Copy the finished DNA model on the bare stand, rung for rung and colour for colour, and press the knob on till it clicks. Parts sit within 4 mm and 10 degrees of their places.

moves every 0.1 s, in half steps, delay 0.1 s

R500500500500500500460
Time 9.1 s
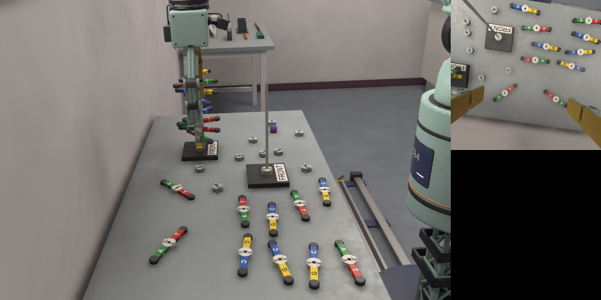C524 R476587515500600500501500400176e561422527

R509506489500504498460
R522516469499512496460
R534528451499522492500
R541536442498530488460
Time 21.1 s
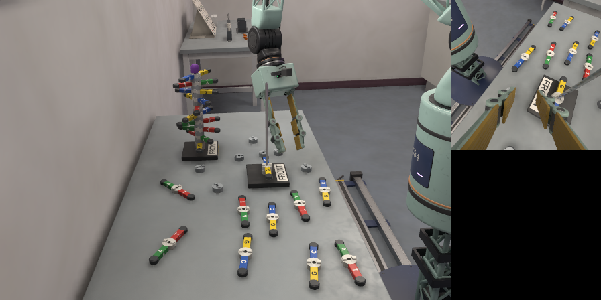C524 R544637568518584448406499465050e547449600

R553526487502494498500
R527516490
R511508494
hold
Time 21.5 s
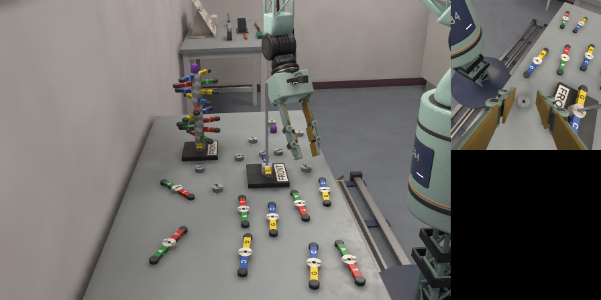C524 R553641565519584449407499463050e546452603

hold
hold
R502502500500490498500
R506502499500478498500
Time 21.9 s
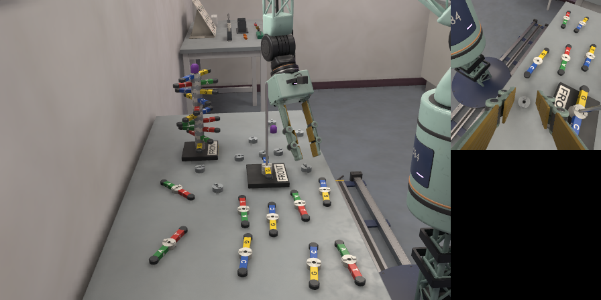C524 R554641565520584449408500462050e545453603

R506502497500468500500
R504502497502464500500
R500504498502460500500
R498510498502460498500
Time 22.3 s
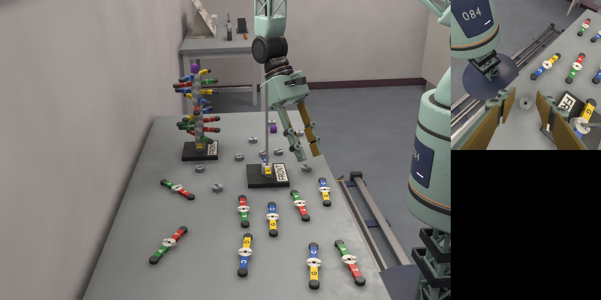C524 R554642565531584455418500442050e542453597

R498522498500464498500
R494534499500470500500
R496538501500482500500
R498534500
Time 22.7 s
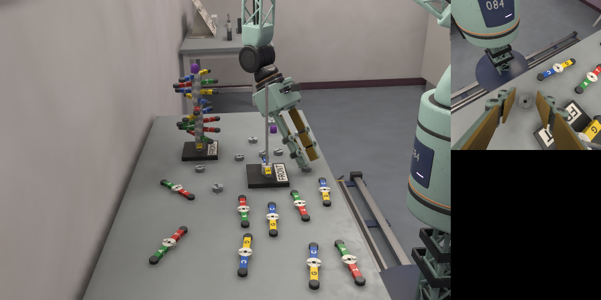C524 R554647565542583464435500424050e534458590

R498522502502498502500
hold
hold
hold
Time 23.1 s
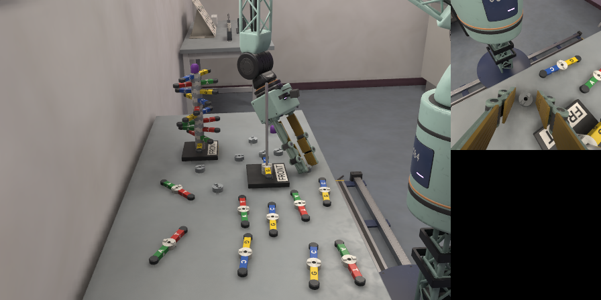C524 R553650565542584465436500423050e531463589

R500500500500500500470
hold
hold
hold
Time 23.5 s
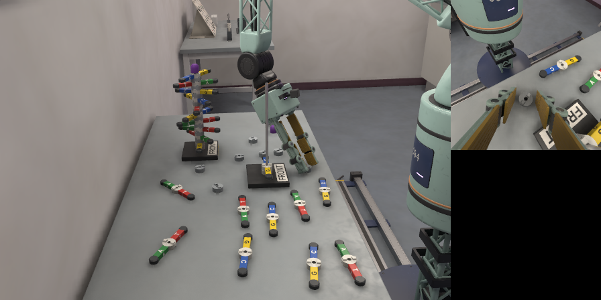C524 R553650565542584465436500423042e531462589

hold
hold
hold
hold
R496474499500508500500
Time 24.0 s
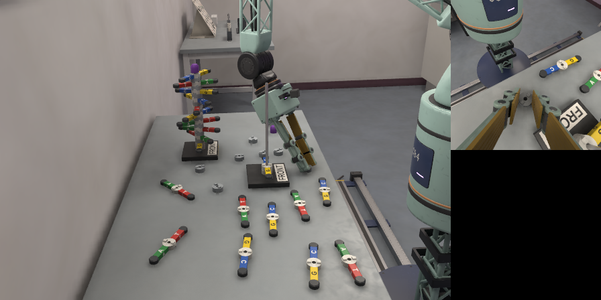C524 R553650565542584465436500423029e531462589

R492446497500518500500
R488420498500528500500
R484410498498534500500
R482400498496538499500
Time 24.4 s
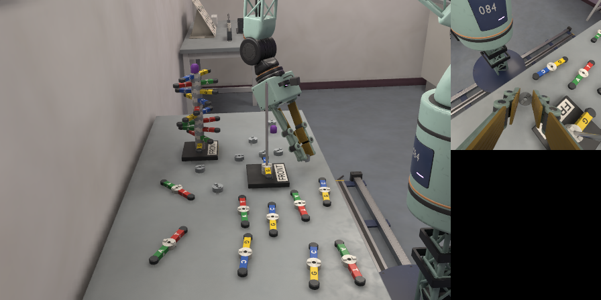C524 R551639564536585461426501433029e538453589

R482396498496540499500
R482394500496540499500
R484392500496540499500
R482390498496540499500
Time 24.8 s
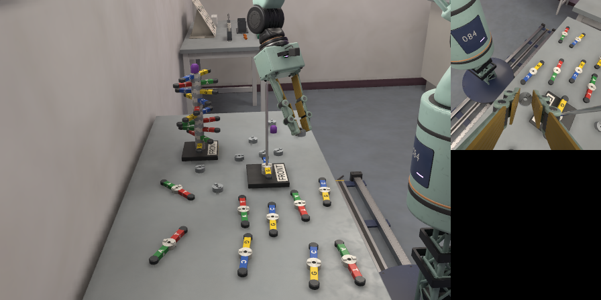C524 R548617564524585452410500456029e556435589

R479390497496538499500
R475392495496538499500
R469396492496538501500
R462406489496540501500
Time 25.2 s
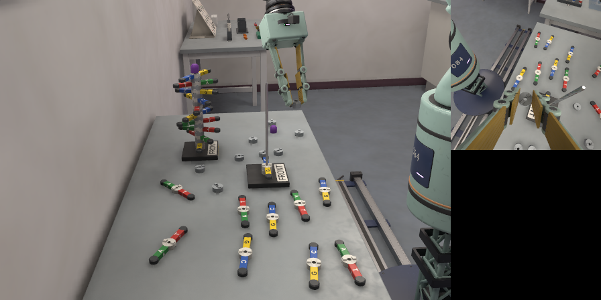C524 R543595563510585448402500482029e577419584

R458418485496540501500
R453432482496540501500
R449444481496540501500
R445458479498540502500
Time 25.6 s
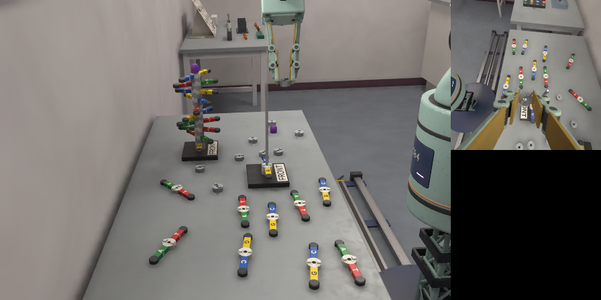C524 R535578560496585447400501510029e592408575

R444470477498538502500
R455484480498532502500
R466498486498524502500
R481504492498514502500
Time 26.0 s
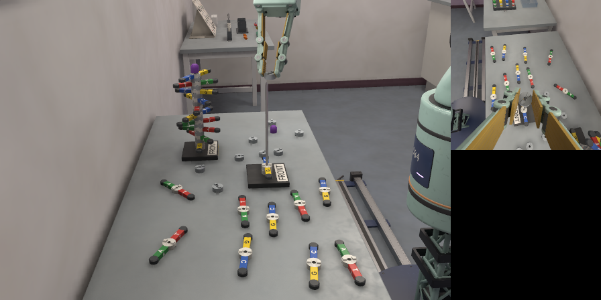C524 R525573556483585449406501533029e598404569

R491506495498508502500
R498504500
hold
hold
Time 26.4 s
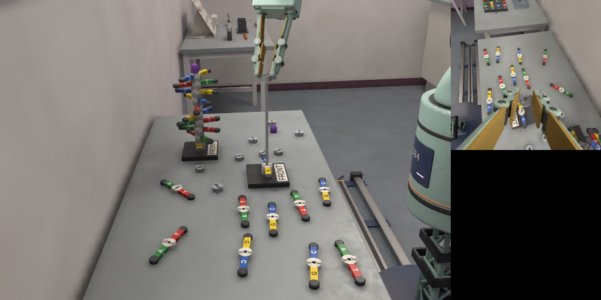C524 R523574555479584450408500538029e598405569

hold
R500502498
R500504498
R500508498500498500500
R500512500
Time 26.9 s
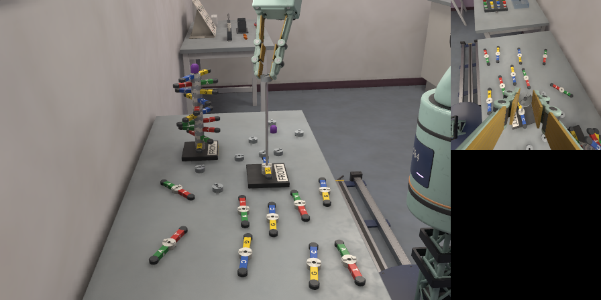C524 R523575555480584450408500538029e598405569

R500514500
R500512500
R500512500
R502510500
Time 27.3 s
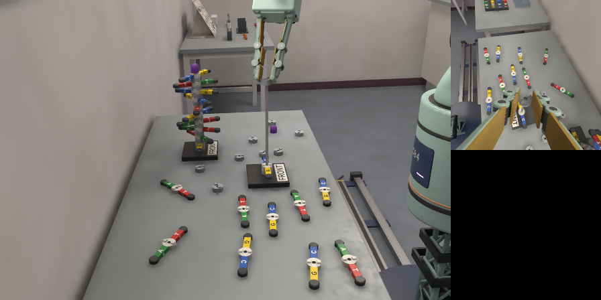C524 R523577555480584449407500537029e595406570

hold
hold
hold
R500530500
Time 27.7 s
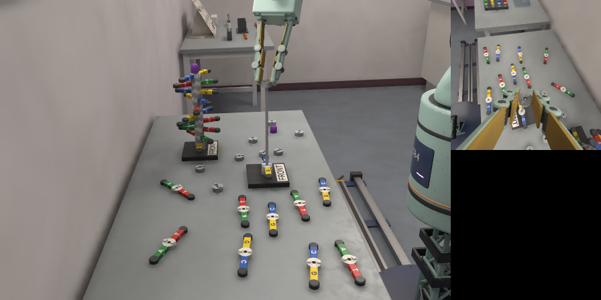C524 R523578555480584449407500537029e594406570

R500562500
R498594500
R500604500
R498614500
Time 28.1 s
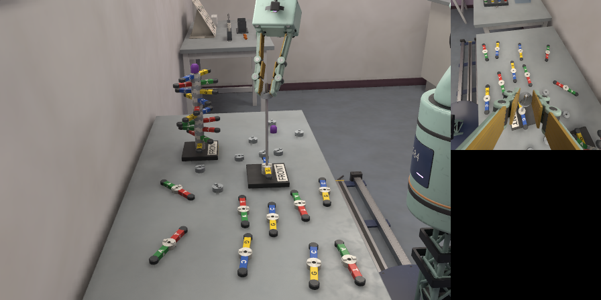C524 R523589555480584449407501537029e585412575

R500614500
R500614500
R500612500
R500606500
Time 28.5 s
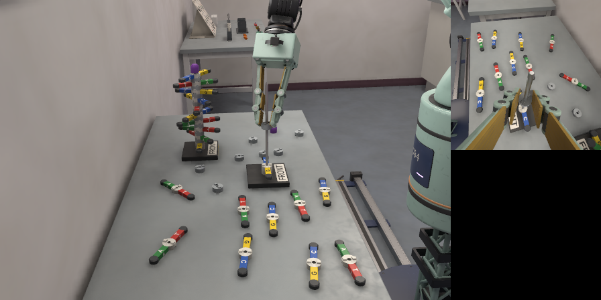C524 R523613555480583448407501537029e565427586

R500596500
R500578500
R500562500
R500546500
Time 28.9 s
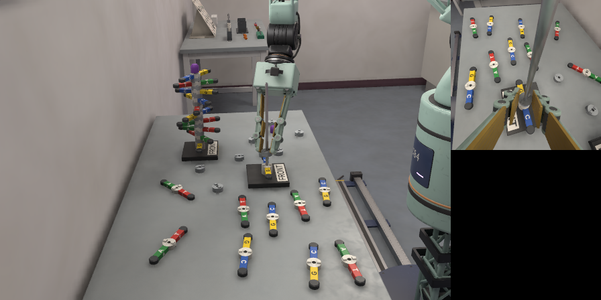C524 R523633555480583448407501537029e549445594

R500532500
R500516500
R500504500
hold
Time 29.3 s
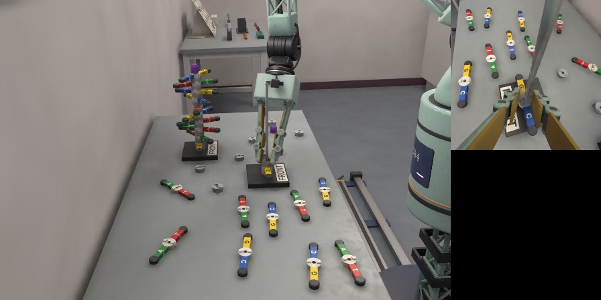C524 R523639555480584449407500537029e544451596

hold
R500500500500500500500
hold
hold
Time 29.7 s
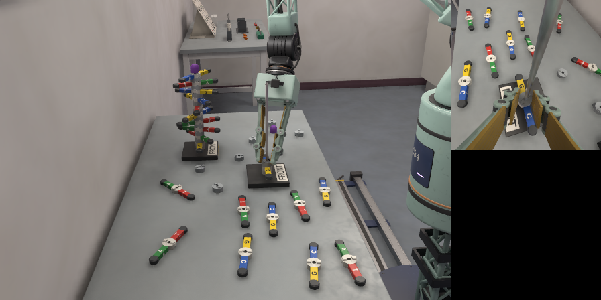C524 R523639555480584449407500537029e544451596

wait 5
R500500500500500500520
hold
hold
hold
hold
